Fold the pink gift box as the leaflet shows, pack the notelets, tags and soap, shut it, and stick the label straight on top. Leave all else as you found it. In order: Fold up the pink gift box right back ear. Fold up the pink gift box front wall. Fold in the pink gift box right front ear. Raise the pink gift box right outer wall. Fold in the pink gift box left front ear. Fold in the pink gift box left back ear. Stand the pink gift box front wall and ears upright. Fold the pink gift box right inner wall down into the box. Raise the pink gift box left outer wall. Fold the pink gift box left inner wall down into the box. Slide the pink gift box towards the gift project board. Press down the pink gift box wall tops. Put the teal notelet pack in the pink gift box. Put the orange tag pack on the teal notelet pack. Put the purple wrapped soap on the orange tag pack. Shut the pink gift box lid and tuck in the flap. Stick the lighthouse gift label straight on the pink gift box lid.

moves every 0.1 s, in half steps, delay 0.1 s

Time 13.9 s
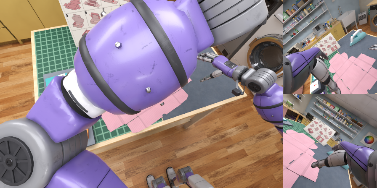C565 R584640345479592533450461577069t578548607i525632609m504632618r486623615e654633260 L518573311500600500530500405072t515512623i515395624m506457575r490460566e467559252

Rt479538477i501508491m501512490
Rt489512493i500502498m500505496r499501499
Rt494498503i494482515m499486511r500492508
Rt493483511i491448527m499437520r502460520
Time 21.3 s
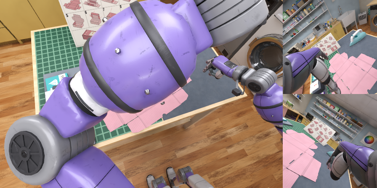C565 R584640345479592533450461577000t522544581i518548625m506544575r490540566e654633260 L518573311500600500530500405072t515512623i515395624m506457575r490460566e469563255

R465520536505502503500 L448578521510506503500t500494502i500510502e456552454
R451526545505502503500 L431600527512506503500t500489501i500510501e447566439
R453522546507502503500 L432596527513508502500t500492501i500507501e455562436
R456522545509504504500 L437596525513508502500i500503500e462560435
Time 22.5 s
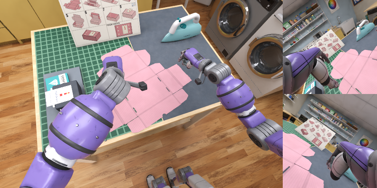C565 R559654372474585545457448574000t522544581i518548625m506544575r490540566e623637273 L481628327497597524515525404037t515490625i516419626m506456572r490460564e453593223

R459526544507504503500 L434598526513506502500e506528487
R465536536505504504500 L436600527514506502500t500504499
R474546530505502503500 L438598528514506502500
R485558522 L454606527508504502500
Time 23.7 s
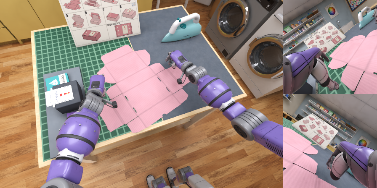C565 R549673383473582550460443572000t522544581i518548625m506544575r490540566e609632279 L462668336497593536508536407053t515500624i515407626m506456574r490460566e461608226

R499522497 L501524498
R500514500 L500516500
R500512500 L500512500
hold
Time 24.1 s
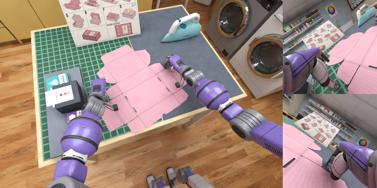C565 R549677382473582551460443572000t522544581i518548625m506544575r490540566e608632279 L462672336497593536508536407053t515500624i515407626m506456574r490460566e462610227

R500504500 L500504500
hold
hold
R500506500
R500510500
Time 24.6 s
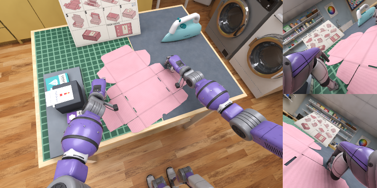C565 R549678382472582551460442571000t522544581i517549625m506544575r490540566e607632279 L463672336497593536508536407053t515500624i515407626m506456574r490460566e462610227

Ri499499500
Ri499498499
Lt500500501
Ri500497499
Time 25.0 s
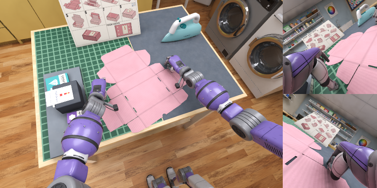C565 R549678382472582551460442571000t522544581i517549625m506544575r490540566e607632279 L463672336497593536508536407053t515499624i515407626m506456574r490460566e462610227

R501508498i500499500 L500504500
R500504487 L512504494
R501502476i500497499 L523504489t501501500
R502502468i500495498 L529504485
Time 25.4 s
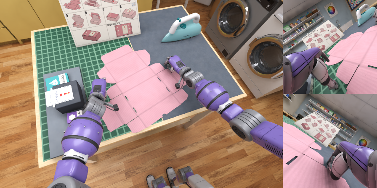C565 R549678381472582551460442571000t522544581i517551625m506544575r490540566e608633278 L463672335497593535508536407051t513498625i515407626m506456574r490460566e462610226

R508502466i501494498 L528504483t503503499
R518502453 L526504479t503504499
R530502439 L520504476t503504499
R538502431i501495498 L517504475t503505499
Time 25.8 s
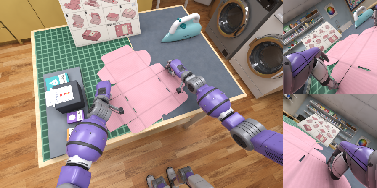C565 R551678372472582550460442572000t522544581i517549625m506544575r490540566e613641266 L469672332497593536508536407051t514498625i515407626m506456574r490460566e462614221

R538504431 L515504474
R540504431i501495498 L516504472
R539504432i501495498 L515504474
R538504430 L517504475t501504500
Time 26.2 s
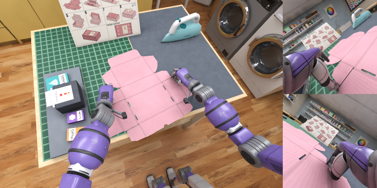C565 R559678358472582551460442571000t522544581i517547624m506544575r490540566e622646251 L472672326497593536508536407053t516499624i515407626m506456574r490460566e462615215

R536504431 L518504473
R536504431i500495498 L518504473e498502477
R535504432 L518504473e497500479
R528504442 L517504470
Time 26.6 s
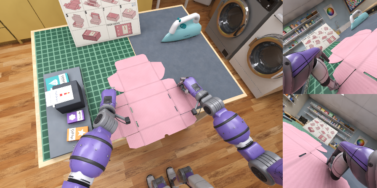C565 R566678343472582551460442571000t522544581i518546624m506544575r490540566e629648237 L476672321497593536508536407053t516500624i515407626m506456574r490460566e462616211

R518504458 L514504467
R511504472 L509504473t500504499
R506504483 L504504482
L503504490
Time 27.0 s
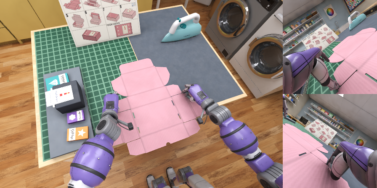C565 R569678335472582551460442571000t522544581i518546624m506544575r490540566e632648231 L478672316497593536508536407053t516500624i515407626m506456574r490460566e461616206

Ri500497499
Lt499504500
Ri500498499
R502502501i500500499 L498502499
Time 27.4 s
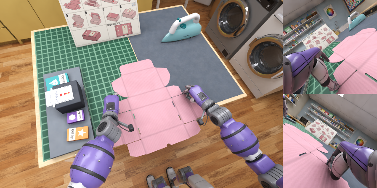C565 R569678335472582551460442571000t522544581i518546624m506544575r490540566e632648231 L479672315497593536508536407053t516500624i515407626m506456574r490460566e461616206

R505488507 L496490505
R508474511 L492476507
R506474510i500500501 L494476508t499500500
Ri499502502 Lt500498500
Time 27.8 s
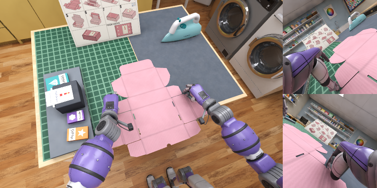C565 R570675336472582550460443572000t522544581i518546623m506544575r490540566e633648232 L478670316497593536508536407056t515503624i515407626m506456574r490460566e460615206

Lt500497500
hold
hold
Le507512495
Le516526490
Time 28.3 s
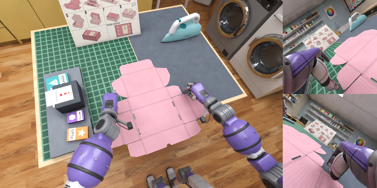C565 R571674337472582550460443572000t522544581i517548624m506544575r490540566e634647232 L477669316497593536508536407053t515500624i515407626m506456574r490460566e460615206

Le524534487
Le526534488
Le528534489
Le521528493
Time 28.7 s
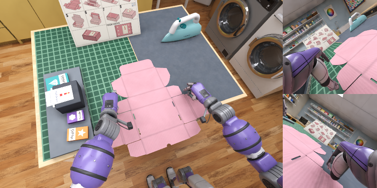C565 R571674337472582550460443571000t522544581i517548624m506544575r490540566e634647232 L477669316497593536508536407053t515500624i515407626m506456574r490460566e465622204

hold
hold
hold
hold
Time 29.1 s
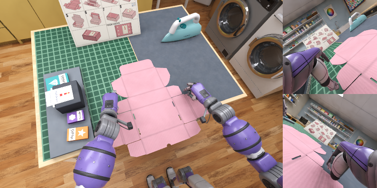C565 R571674337472582550460443571000t522544581i517548624m506544575r490540566e634648232 L477669316497593536508536407053t515500624i515407626m506456574r490460566e466623203

R505472518487498518500 L536476480489516499500
R509446533475496537500 L572454457478530500500
R509438542469496545500 L585456439474536503500
R506456538466498543500 L586476428474536503500
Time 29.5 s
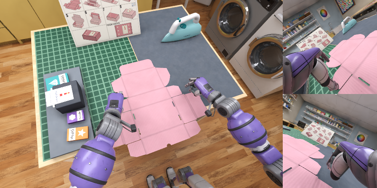C565 R571665342455581538470446579000t522544581i517548624m506544575r490540566e642644243 L489662309501597525492525404053t515500624i515407626m506456574r490460566e460615203

R500476533461502539500 L581494419476536504500
R494496530458504535500 L577506413478536505500
R492506530456504532500 L579512409479536507500
R494508530456504532500 L579512409479536507500
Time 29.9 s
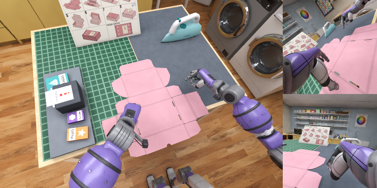C565 R570663347437575519483463591000t522544581i517548624m506544575r490540566e645641252 L503662293501599511470511405053t515500624i515407626m506456574r490460566e457611201

R494508530458504533500 L579512409479534507500
R492510530456504532500 L581512406479536507500
R493512528456504532500 L581512406479536507500
R491512527456504532500 L576514412479534507500
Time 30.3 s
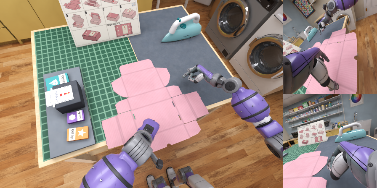C565 R567664353419559497491494599000t522544581i517548624m506544575r490540566e642638263 L522665272495600496445494417053t515500624i515407626m506456574r490460566e458612200

R491512529455504534500 L554530435487522505500
R491512529456504532500 L525544461
R491512527457506530500 L508548479
R490510524459506529500 L503546488498500499500
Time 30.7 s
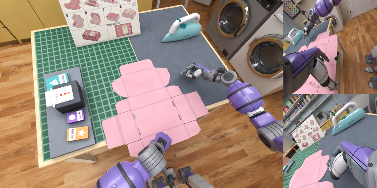C565 R565666357409538485492521597000t522544581i517548624m506544575r490540566e636636270 L529671262492599491437488423053t515500624i515407626m506456574r490460566e460615200

R495506515475504519500 L502548496
L499546502
R500502500500500500500 L497542505
L497538507i500500499
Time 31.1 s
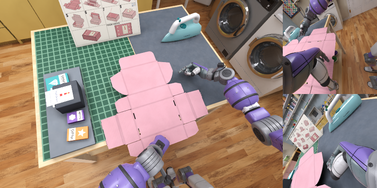C565 R564666360405524482491534594000t522544581i517548624m506544575r490540566e631635274 L529682261492599490437488423054t515500624i515406626m506456574r490460566e463619198

L496530509
L496522509
L499512506
hold
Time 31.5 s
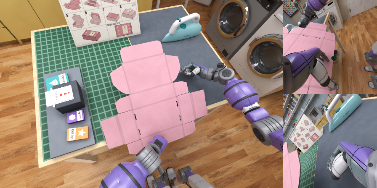C565 R564666360405525482491534594000t522544581i517548624m506544575r490540566e631635274 L528687263493599490437488423053t515500624i515407625m506456574r490460566e464621198

hold
hold
R473504500
R445510498 Li500499501
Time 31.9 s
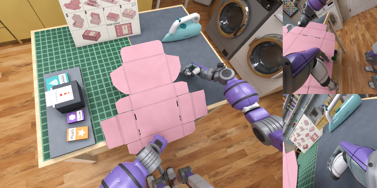C565 R563667360405525482491534594000t522544581i517548624m506544575r490540566e630635275 L528687263492599491437488423053t515500624i515407625m506456574r490460566e464621198

R430512497 L497502501
R436510500 L498498499
R460506501 L502472492
L504442487
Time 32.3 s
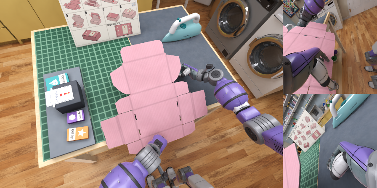C565 R551669360405524482491534594000t522544581i517548624m506544575r490540566e623635276 L528686263492599490437488423053t515500624i515407626m506456574r490460566e464620198

L503414493
L501404507502502501500
R500500500i500499500 L496420531512510508500
L491454551523518513500
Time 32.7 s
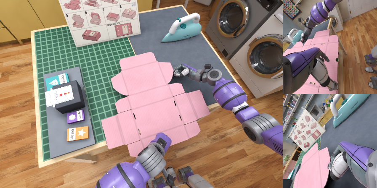C565 R550669360405525482491534594000t522544581i517548625m506544575r490540566e622635276 L528667264490599495435489425054t515500624i515407626m506456574r490460566e460615200

L490480566533524518500
L488496576539528521500e503502526
L486504580542530523500
Ri500501500 L485506582542530523500
